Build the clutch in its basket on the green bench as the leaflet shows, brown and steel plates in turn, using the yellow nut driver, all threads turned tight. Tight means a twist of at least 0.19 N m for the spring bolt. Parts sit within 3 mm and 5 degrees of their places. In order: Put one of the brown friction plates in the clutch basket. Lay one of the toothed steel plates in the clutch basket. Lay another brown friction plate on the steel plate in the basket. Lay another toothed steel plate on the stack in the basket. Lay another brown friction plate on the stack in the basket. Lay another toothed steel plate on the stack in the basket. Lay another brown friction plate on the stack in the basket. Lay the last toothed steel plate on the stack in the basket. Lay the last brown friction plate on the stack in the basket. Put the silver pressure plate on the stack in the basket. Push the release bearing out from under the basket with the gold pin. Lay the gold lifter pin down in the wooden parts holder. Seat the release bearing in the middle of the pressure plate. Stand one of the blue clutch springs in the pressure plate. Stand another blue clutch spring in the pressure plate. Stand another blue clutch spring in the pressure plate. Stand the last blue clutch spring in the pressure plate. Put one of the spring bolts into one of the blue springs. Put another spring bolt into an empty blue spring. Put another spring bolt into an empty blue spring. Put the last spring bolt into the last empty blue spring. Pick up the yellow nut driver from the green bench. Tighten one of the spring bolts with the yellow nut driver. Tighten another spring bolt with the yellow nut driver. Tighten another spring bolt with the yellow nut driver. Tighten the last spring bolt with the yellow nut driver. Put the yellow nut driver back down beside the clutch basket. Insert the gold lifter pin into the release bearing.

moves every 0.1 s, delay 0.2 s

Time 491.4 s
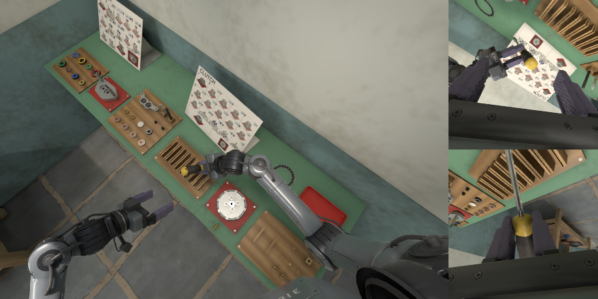C569 R483706312449584517511526404027e572649241 L451675271558567546422531554093e410633167 E477569

R547541500487529482500 L520527465509526513500
R545539500487529484500 L519525467509523513500
R543538499487529485500 L514519474507517510500
R539537499488529487500 L509513483505511507500
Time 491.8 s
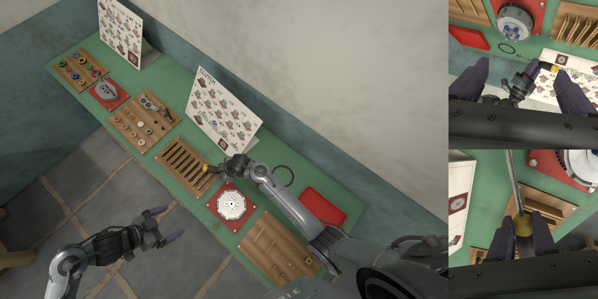C569 R504724312479597513473507404027e573649240 L459687256560574532445509583093e409630161 E477569

R530535499490525489500 L504506492503506503500
R522534498492519492500
R512532499496511496500
R506530500499504498500 L500500500
